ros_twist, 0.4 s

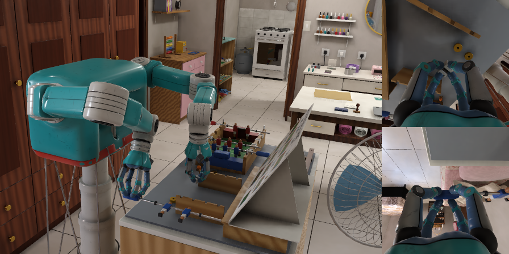R 307 -240 97, 7 -52 -85, 73 -56 40, 21, tips 0 -19 121, 20 0 123, 0 16 123, -15 0 122. L 449 -71 107, 0 1 -100, -34 -94 -1, 15, tips 0 15 123, 13 0 123, 0 -14 123, -15 0 123. Base. Camera 852 -1131 675, -36 87 -33, 92 39 4

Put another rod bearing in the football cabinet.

right_twist: {linear: {x: 0.000, y: 0.000, z: 0.000}, angular: {x: 0.00, y: 0.00, z: 0.00}}
right_gripper: {position: 0.007}
right_thumb: {thumb_x: 0.000, thumb_y: 0.000, thumb_z: 0.000}
right_index: {index_x: 0.000, index_y: 0.000, index_z: 0.000}
right_middle: {middle_x: 0.000, middle_y: 0.000, middle_z: 0.000}
right_ring: {ring_x: 0.000, ring_y: 0.000, ring_z: 0.000}
left_twist: {linear: {x: -0.038, y: 0.157, z: 0.053}, angular: {x: -0.03, y: -0.05, z: 0.35}}
left_gripper: {position: 0.000}
left_thumb: {thumb_x: 0.000, thumb_y: 0.000, thumb_z: 0.000}
left_index: {index_x: 0.000, index_y: 0.000, index_z: 0.000}
left_middle: {middle_x: 0.000, middle_y: 0.000, middle_z: 0.000}
left_ring: {ring_x: 0.000, ring_y: 0.000, ring_z: 0.000}
cmd_vel: {linear: {x: 0.000, y: 0.000}, angular: {z: 0.000}}
